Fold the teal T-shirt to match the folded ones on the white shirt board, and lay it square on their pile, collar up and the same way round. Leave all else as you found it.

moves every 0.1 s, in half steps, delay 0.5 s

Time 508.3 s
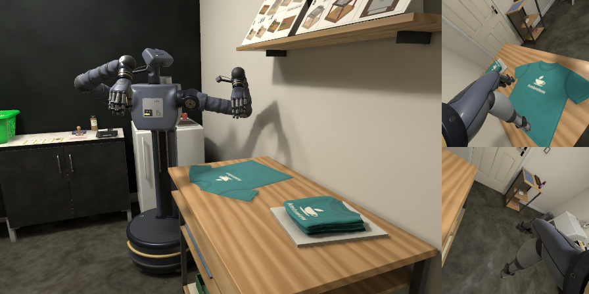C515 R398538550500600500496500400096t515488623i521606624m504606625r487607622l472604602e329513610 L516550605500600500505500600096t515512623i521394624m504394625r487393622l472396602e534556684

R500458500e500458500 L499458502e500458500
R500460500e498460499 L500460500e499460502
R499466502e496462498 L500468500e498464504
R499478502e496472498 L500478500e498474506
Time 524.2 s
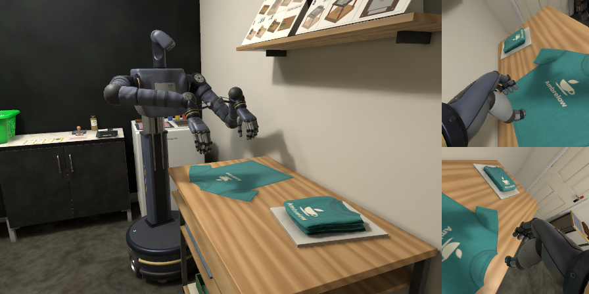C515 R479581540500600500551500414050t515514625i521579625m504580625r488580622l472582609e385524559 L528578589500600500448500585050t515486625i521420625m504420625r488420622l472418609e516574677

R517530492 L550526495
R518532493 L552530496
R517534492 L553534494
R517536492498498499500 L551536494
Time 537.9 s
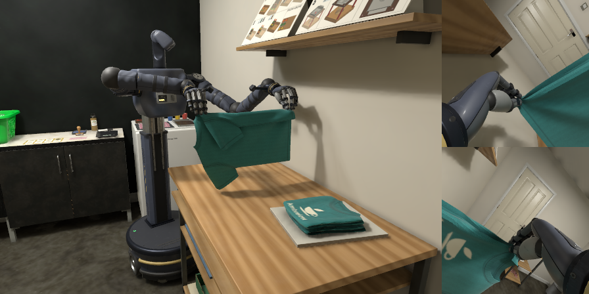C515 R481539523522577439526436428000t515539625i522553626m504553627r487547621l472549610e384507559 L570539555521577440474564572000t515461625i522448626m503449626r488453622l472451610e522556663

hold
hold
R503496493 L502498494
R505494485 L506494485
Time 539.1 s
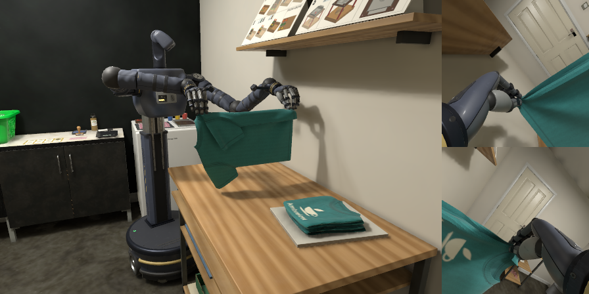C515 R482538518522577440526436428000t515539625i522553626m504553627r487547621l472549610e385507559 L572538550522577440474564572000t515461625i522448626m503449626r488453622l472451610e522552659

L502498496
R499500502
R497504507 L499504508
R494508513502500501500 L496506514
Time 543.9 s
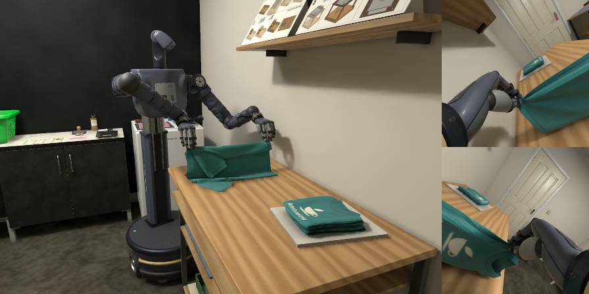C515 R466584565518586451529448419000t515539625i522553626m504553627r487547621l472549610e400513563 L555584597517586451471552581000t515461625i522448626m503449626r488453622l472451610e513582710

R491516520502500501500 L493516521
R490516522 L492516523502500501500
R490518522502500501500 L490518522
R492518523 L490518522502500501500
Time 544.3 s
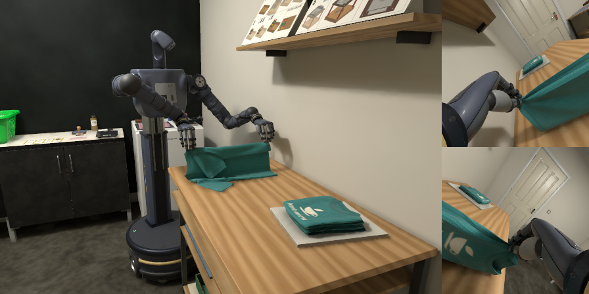C515 R464587569517586452529449419000t515539625i522553626m504553627r487547621l472549610e401515564 L553587601517586452471551581000t515461625i522448626m503450626r488453622l472451610e511583714

R491520525502500501500 L491522525
R491522526504500502500 L491520525502500501500
R489522526 L491522526504500502500
R489522526502500501500 L491522526
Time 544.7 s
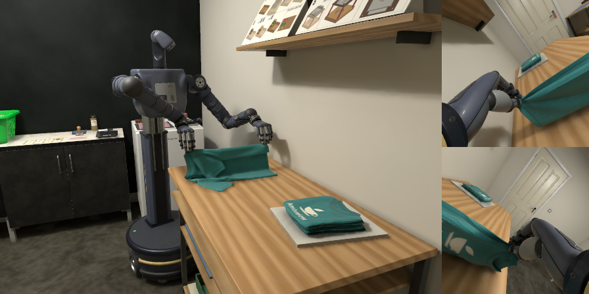C515 R463590573517587453529450418000t515539625i522553626m504553627r487547621l472549610e403519565 L552590605517587453471550582000t515461625i522448626m503450626r488453622l472451610e510583719

R491522526502500501500 L491524526502500501500
R491524526502500501500 L491522526502500501500
R491524526504500502500 L491524526
R491524525 L491524525504500502500
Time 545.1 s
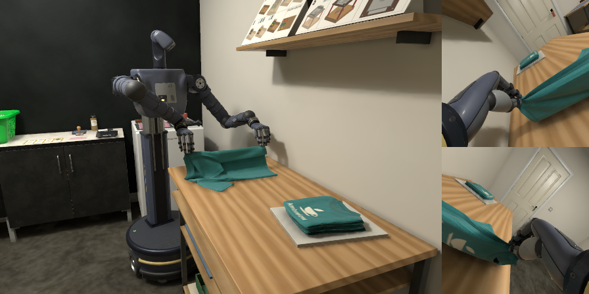C515 R461595579516588455530452418000t515539625i522553626m504553627r487547621l472549610e406523566 L550595611516588455470548582000t515461625i522448626m503450626r488453622l472451610e507583725

R490524524504500502500 L490524524
R490524524 L491524525504500500500
R491524525504500502500 L491524525
R491522525 L492522523502500501500
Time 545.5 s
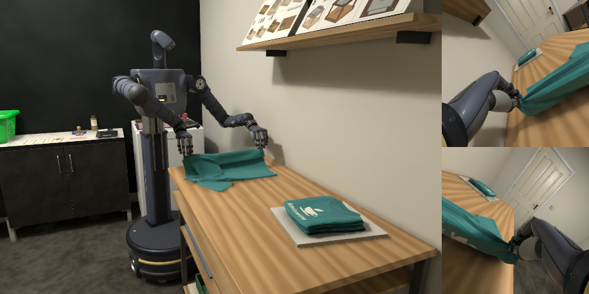C515 R459600584516589456530454417000t515539625i522553626m504553627r487547621l472549610e408528568 L548600617516588456470547583000t515461625i522448626m503450626r488453622l472451610e505582731

R490522522502500501500 L490524522504500502500
R491522520502500501500 L490522522
R491522520504500502500 L493520521502500501500
R494522519 L494522519502500501500
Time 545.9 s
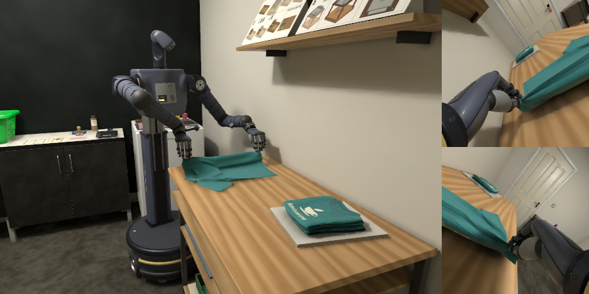C515 R457605589515589458530455416000t515539625i522553626m504553627r487547621l472549610e410533570 L546605621515589458470545584000t515461625i522448626m503450625r488453622l472451610e502582736

R494520519502500501500 L495520517502500501500
R493518517 L493520517502500501500
R494518515502500501500e499522508 L494518515
R494518513 L494516513502500501500
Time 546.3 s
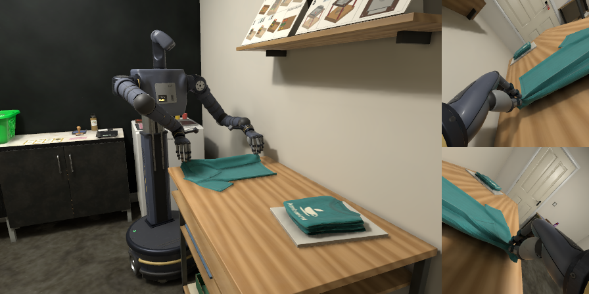C515 R455610594515590460531457415000t515539625i522553626m504553627r487547621l472549610e412538573 L544610626515590459469543585000t515461625i522448626m503450625r488453622l472451610e500581740

R495516511502500501500 L494514513
R495514511 L497514512
R497508507 L499510508
hold
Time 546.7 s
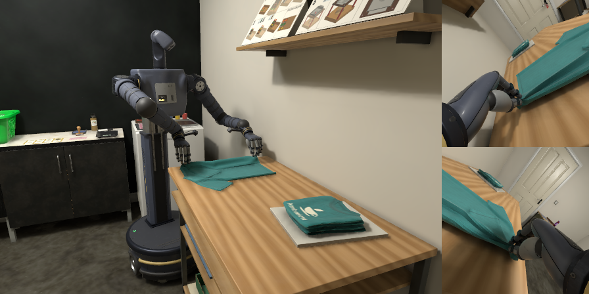C515 R454614598514591461531458415000t515539625i522553626m504553627r487547621l472549610e413542575 L543614630514591461469542585000t515461625i522448626m503450625r488453622l472451610e498580743

hold
hold
R499500502502500501500 L500500500502500501500
R498500504t504534483i497481492m501490494r499504501l499504500 L499498502t504465482i498518491m502506495r499495500l499496500
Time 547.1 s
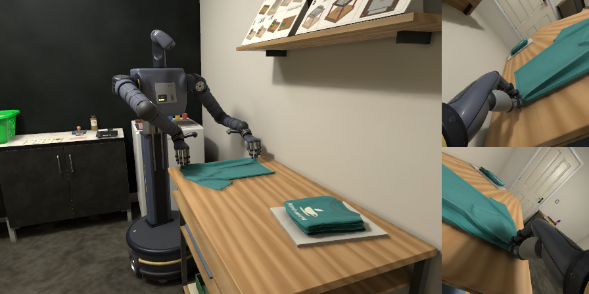C515 R453617600514591462531459414000t515539625i522553626m504553627r487547621l472549610e413545576 L542617632514591461469541586000t515461625i522448626m503450625r488453622l472451610e497579745

R498500504t501509495i499500498m500505497r499515502l498511501 L498498504502500501500t501490494i499500498m501492499r499483502l498489501
R498500504502500501500t500487499i499516499m500514499r498526502l500522500 Lt500514499i500485499m501482500r499479501l500478500
R498498504t500481500i499518500m500519500r500520500l501520500 L498498504503500499500t500520500i501482499m501486500r500480500
R498498504502500501500t500478500i499519498m501516499r501510499l502513499 L498498504t500522501i500482499m500485500r501489499l501489499
Rt499490500i500508499m500507499r502503498l501506499 L498500504502500501500t500510500i500492500m500493500r501494499l501494499
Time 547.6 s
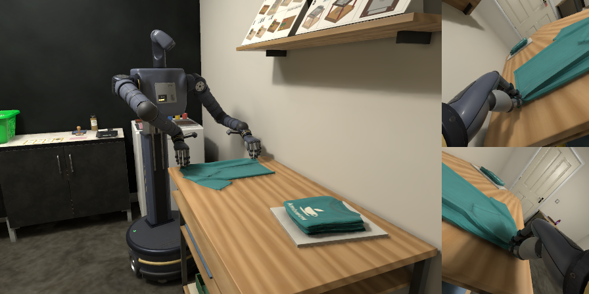C515 R453617601513592462531460414000t515539625i522553626m504553627r487548621l472550610e413545576 L542618633513591462469540586000t515461625i521447626m503449625r487453622l472450610e497579745

R499500502502500501500t500498500i500502500 L498500504t500502500r501498499
R498500504i500499501 L498500504502500501500
R498498504503500499500r500501500 L499500502502500501500i500501500
Rt500501500 L499498502502500501500
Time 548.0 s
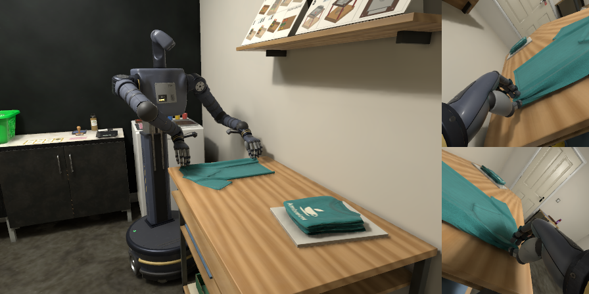C515 R453617601513592463531461414027t515526624i521568626m504569626r486571623l472571610e413545576 L542617633514592463469539586025t515473624i521432625m504434625r487431623l472430610e497579745

hold
hold
hold
R500490500502500501500 L500490500502500501500
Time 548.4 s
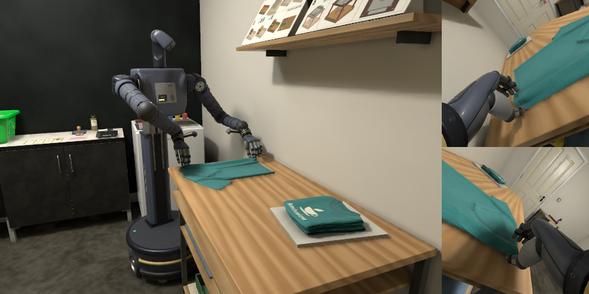C515 R452617602513592464532462413036t515521624i521572626m504572625r488572621l472574609e413545576 L542617634513592464468538587036t515479624i521428625m504428625r488428622l472426609e497578746

R500480500506500502500 L500480500504500502500
R499472497507500503500 L501472498507500503500
R499468497507500503500 L499468497507500503500
R501464498507500503500 L501464498510500502500
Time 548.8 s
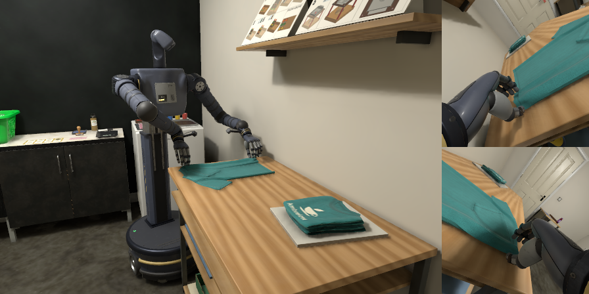C515 R452617602513593465531462413036t515521624i521572626m504572625r488573621l472574609e413545576 L541617634513593465468538587035t515479624i521428625m504428625r488427622l472426609e497578746

R501462498509500504500e497462488 L501460498510500502500
R502460496509500504500e499450487 L502458494509500504500
R504458491510500502500e493450486 L502460490509500504500
R505460485510500502500 L505460485509500504500
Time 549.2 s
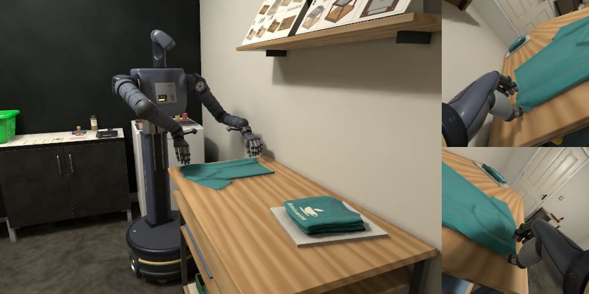C515 R452613602512594468532466411036t515521624i521572626m504572625r488573621l472574609e411541573 L542613634511594468468534588035t515479624i521428625m504428625r488427622l472426609e500577745

R507460479509500504500 L507460479509500504500
R509462475509500504500 L509460475509502504500
R510464472509500504500 L509464474507502503500
R511468470507500503500 L510468472507500503500
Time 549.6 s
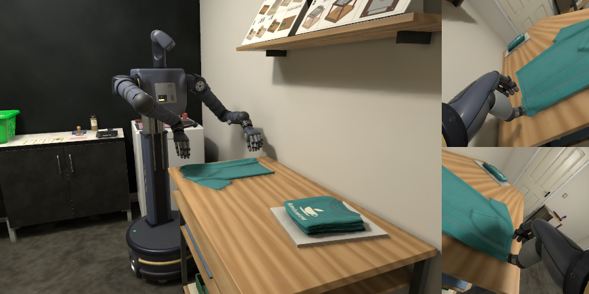C515 R452604602509596474533473410036t515521624i521572626m504572625r488573621l472574609e410531570 L542605634509596475467527590035t515479624i521428625m504428625r488427622l472426609e506575742

R510472472506500502500e477458488 L510472472507500503500e519496476
R509478475506500501500e483456493 L509478474506500501500e522496459
R507482479506500501500e486458496 L505482478506500501500
R504488486e490478498 L504488486
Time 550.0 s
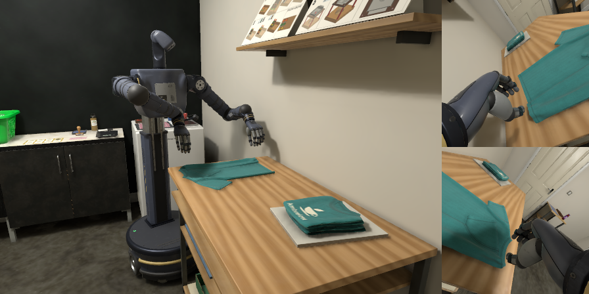C515 R454595597506598482533481408036t515521624i521572626m504572625r488573621l472574609e404523565 L544595629506598482467519592035t515479624i521428625m504428625r488427622l472426609e514572735

hold
hold
hold
R509502489500498500500t500501500i500499500r500496500l500496500 L504500491t500496499i500502500r500504500l500503500
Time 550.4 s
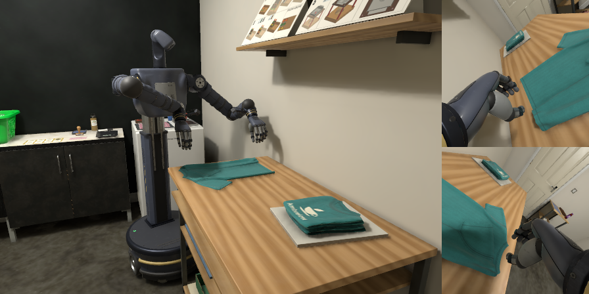C515 R456591592505599486534485407036t515521624i521572626m504572625r488573621l472574609e400514564 L545591624505599486467515593035t515479624i521428625m504428625r488427622l472426609e519571727

R519502476500496500500t501511498i500494499m500498500 L506500481t501483496i500508498m500504499
R523500466502496501500t500503500i500497500r500498500 L509502475502500501500t500496499i500502500m500501500
R526500465502494501500t500509498i500494499m500498500r500499500 L510502472502498501500t501484496i500508498m500505499
R527502464502494501500t501520494i500488497m501494499 L511504470502498501500t499507502i500499501m500501501
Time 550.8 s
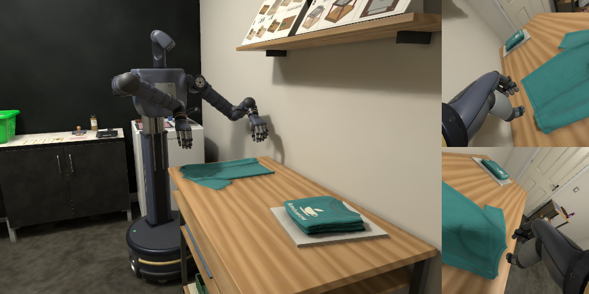C515 R456590591505599487534486407036t515521624i521572626m504572625r488573621l472574609e399513563 L546590623505599487467514593035t515479624i521428625m504428625r488427622l472426609e520571726

R530504461502492501500t500502500i500498500m500499500 L511504470t500496500i500503500m500502500
R531504459502492501500t499492502i500505501m500499500 L512504468502500501500t499510503i500496502m500500501
R532506457502492501500m500501501 L512506468
R532508455502492501500 L512508466502498501500i500498500
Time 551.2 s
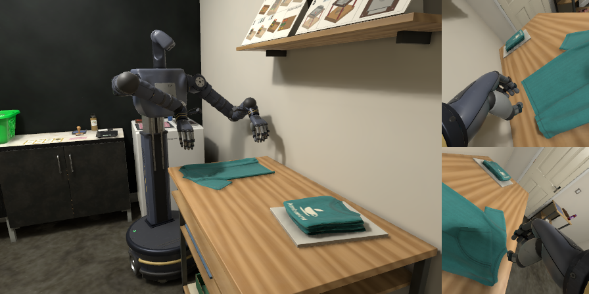C515 R460590586505599488536487408027t516527624i521568625m504571625r488569621l472571609e397512562 L547590619504599488466513593023t516469622i521433625m504430625r488431622l472429609e521572720

R534508456502490501500 L512512466502498501500
R535510454502490501500 L513512464502498501500
R535512454502490501500 L513514464
R534514456503490499500 L513516464503500499500
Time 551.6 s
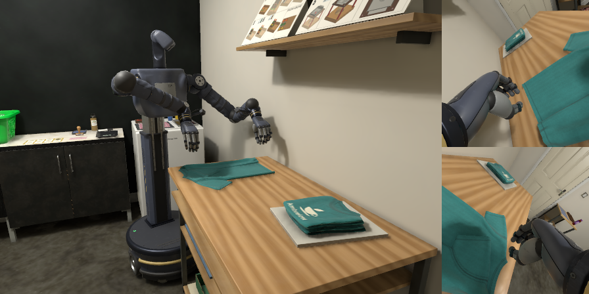C515 R467591577504599490542489410022t515530623i521566625m504568625r488569621l472571609e395511562 L550591612504599489466511593023t515470624i521433625m504432625r488431621l472429609e522572712

R534514456503490499500 L512516466504498500500
R534516456502490501500 L511518465504498502500
R534518458502490501500 L512518468
R533518460502490501500 L511520470502500501500
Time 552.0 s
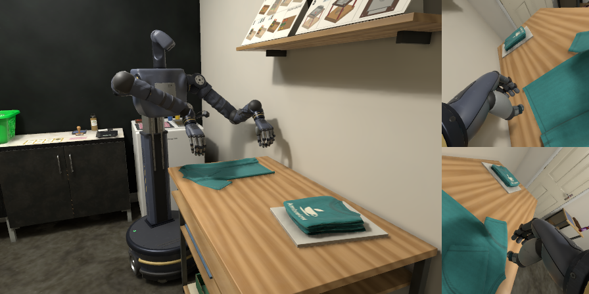C515 R474593568503600492548491413028t515526624i521568625m504568625r488569621l472571609e395513562 L552594605503600491464510593027t515475625i521432625m504432625r488431621l472429609e522573703

R532518462502490501500 L510520472502498501500
R529522463502490501500 L510522472502498501500
R529526463502492501500 L510526472502498501500
R531532463502492501500 L509530474503498499500
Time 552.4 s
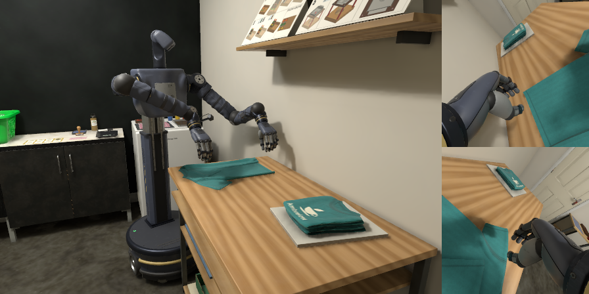C515 R482597558503600494555493416028t515526624i521568625m504568625r488569621l472571609e397515562 L555598597502600494464507593027t515475625i521432625m504432625r488431621l472429609e522573695

R530538465502494501500 L509534475503498499500
R526540470502494501500 L508536477502498501500
R520538474502494501500 L506534481502500501500
R513534484502494501500 L505530489502500501500
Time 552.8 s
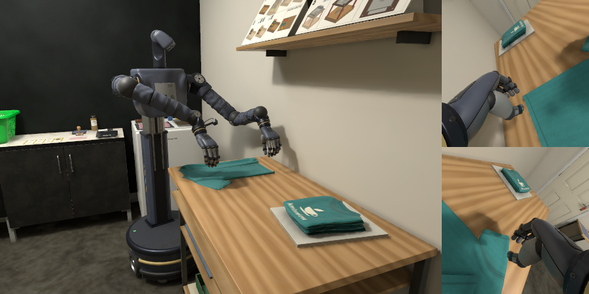C515 R489601550502600496561495421028t514526624i521568625m504568625r488569621l472571609e400520563 L557602591501600495463505593027t515475625i521432625m504432625r488431621l472429609e521573688

R508530492 L501528494
R502526496 L501524498
R500522500 L499522502
R500518500 L499520502
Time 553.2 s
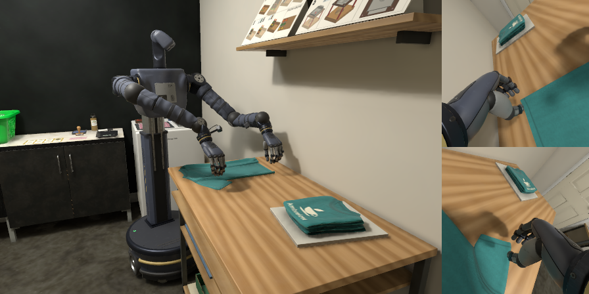C515 R495610543501600498565498424028t515526624i521568625m504568625r488569621l472571609e406527567 L559610586501600497462503592027t515475625i521432625m504432625r488431621l472429609e519573682

R500518500500498500500 L498518499
R498516499 L500516500
R500514500 L500514500
R500512500 L500512500
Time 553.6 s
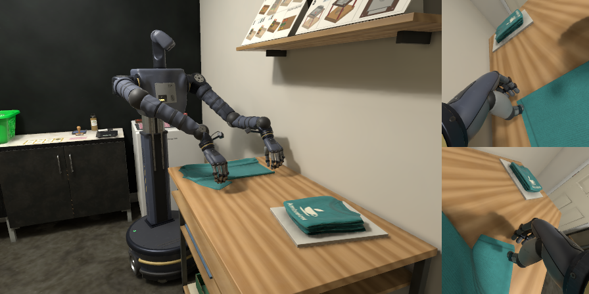C515 R496616541501600499566499425028t514526624i521568625m504568625r488569621l472571609e408531568 L560616585501600498462502592027t515475625i521432625m504432625r488431621l472429609e518573680

R500510500 L500510500
hold
hold
hold
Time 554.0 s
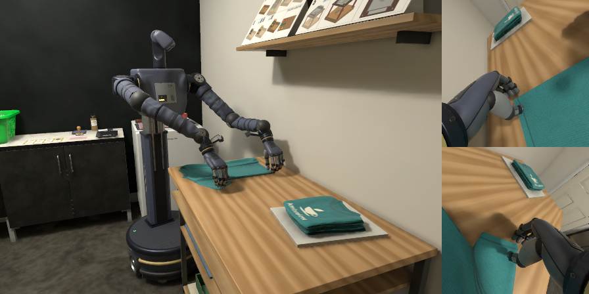C515 R496619541501600499567499426028t514526624i521568625m504568625r488569621l472571609e409534569 L560620585501600498462502592027t515475625i521432625m504432625r488431621l472429609e517574680

hold
R499504502 L500502500
R499506502 L500506500
R500506500
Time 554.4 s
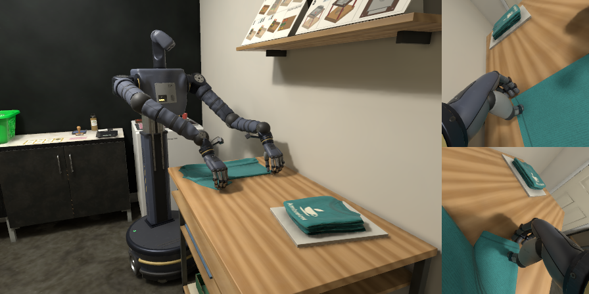C515 R496621541501600499567499426028t515526624i521568625m504568625r488569621l472571609e409535570 L560621585501600498462502592027t515475625i521432625m504432625r488431621l472429609e517574680

hold
Rt501499500
L500504500
Rt501503500i500496500m500496500r500497500l500496500 Lt501494500i500503501m500505500r500504500l500505500
Rm500495500r500496500l500495500 Li500504501r500505500
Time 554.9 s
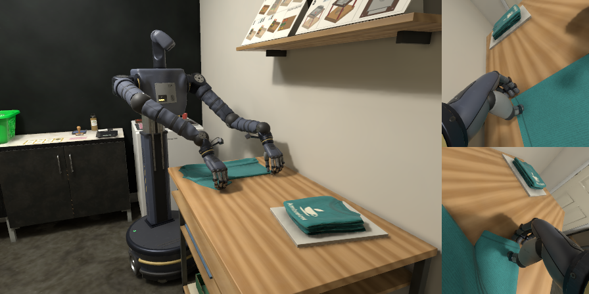C515 R496622541501600499567498426027t514526624i521568625m504568625r488569621l472571609e409535570 L560622585501600498462502592027t515475625i521432625m504432625r488431621l472429609e516574680

Ri500495500m500495500r500496500l500495500 Lt501494500i500505500m500506500r500505500l500505500
Rt500504500i500495500m500495500r500496500l501495500 Lt500494500i500507500m500506500r500505500l501505500
Ri500495500m500495500r500496500l501495500 Lt500494500i500507500m500506500r500505500l501505500
Rt500504500i500495500m500495500r500496500l500495500 Lt500494500i500506500m500506500r500505500l500505500
Rt500504500i500495500m500495500r500496500l500495500 Lt500493499i500507499m500506499r500505500l500505500
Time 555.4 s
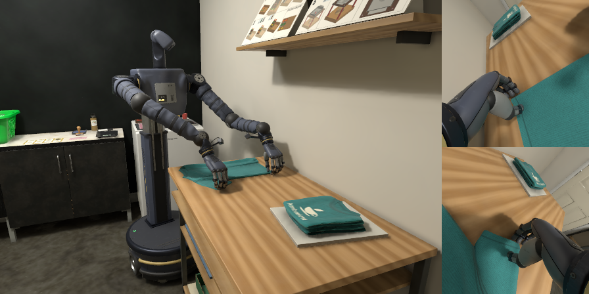C515 R496622541501600499567499426025t515527624i521567625m504566625r488567621l472569609e409535570 L560622585501600498462502592024t515473625i521433626m504434626r488433622l472431609e516574680

Rt500504500i500495500m500494500r500496500l500495500 Lt500493499i500507499m500506499r500505500l500505500
Rt500504500i500495500m500494500r500496500l500495500 Lt500493499i500507499m500506499r500505500l500505500
Rt500505500i500494500m500494500r500496500l500495500 Li500506499m500505500r500505500l500505500
Rt500505500i500494500m500494500r500496500l500495500 Lt500498499i500506499m500505500r500505500l500505500
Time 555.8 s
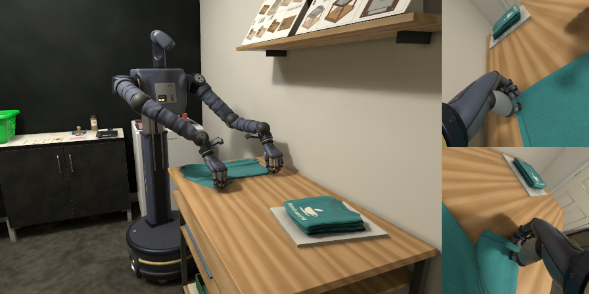C515 R496622541501600499567499426016t515530624i521560625m504560626r488562621l473562609e409535570 L560622585501600498462502592010t515467625i521441626m504442626r488440622l473438609e516574680

Rt500506500i500494499m500494499r500496500l500495500 Li500506498m500506499r500505500l500505500
Rt500506499i500494498m500495499r500495500l500495500 Lt502481493i499509496m501504497r500505500l500505500
Rt500507499r500495500 Lt504466486i498515493m501507495
Rt502517495i499492497m500495498r500494500 Lt506457476i497521489m501510493
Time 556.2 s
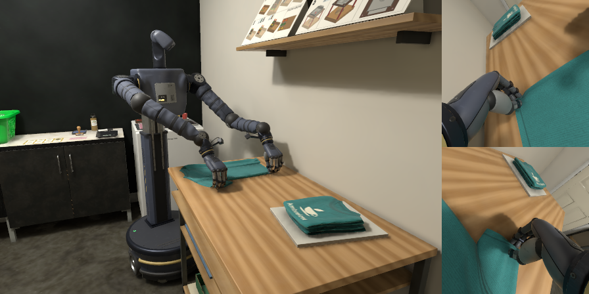C515 R496622541501600499567499426006t515533624i521555626m504553626r488557621l472556609e409535570 L560622585501600498462502592001t515463625i521447626m504448625r488446622l472444609e516574680

Rt504531486i498484493m501492495 Lt506459477
Rt506542477i497477489m501488493
Ri497477488 Lm503509495
Lt506460477i497524488m503510495
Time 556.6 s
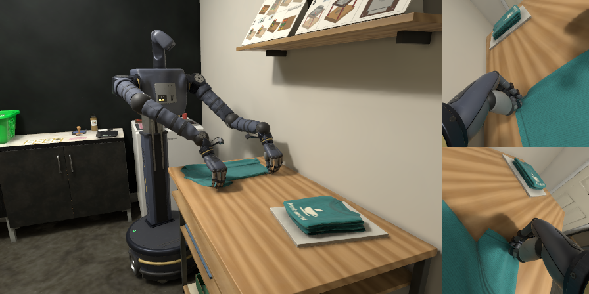C515 R496622541501600499567499426000t514535625i521549625m504549626r488552622l472550609e409535570 L560622585501600498462502592000t515462625i522449625m504450625r488452622l472450609e516575680

Rm500487493
hold
hold
Li497525488
